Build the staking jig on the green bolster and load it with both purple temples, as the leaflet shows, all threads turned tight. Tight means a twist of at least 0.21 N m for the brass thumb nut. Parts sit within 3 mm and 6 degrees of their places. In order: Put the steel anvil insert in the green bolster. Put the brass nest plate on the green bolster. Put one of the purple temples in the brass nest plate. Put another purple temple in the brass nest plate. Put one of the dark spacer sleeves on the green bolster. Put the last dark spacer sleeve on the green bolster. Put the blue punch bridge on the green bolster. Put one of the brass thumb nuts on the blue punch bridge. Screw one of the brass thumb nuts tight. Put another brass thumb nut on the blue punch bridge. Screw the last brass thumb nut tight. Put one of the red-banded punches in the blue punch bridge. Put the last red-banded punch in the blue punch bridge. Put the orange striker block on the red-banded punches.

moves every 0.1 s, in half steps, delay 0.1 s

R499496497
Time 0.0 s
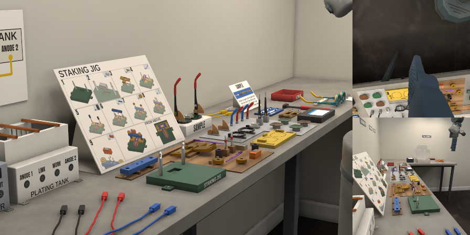C512 R633544635500600501416501445090e618437550

B504501500
B516503500
B531506500
B545509500
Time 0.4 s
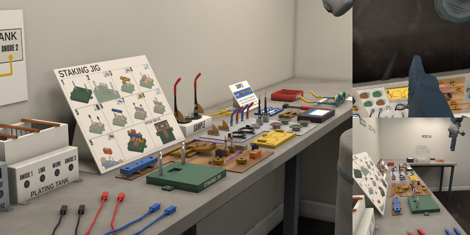C512 R631543637500600501416500445090e616437552

R494500501 B554511500
B558512500
B556511500
B550510500
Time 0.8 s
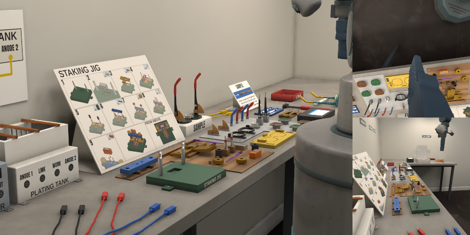C512 R614544654500600501416501445090e601437567

B539508500
B525505500
hold
hold
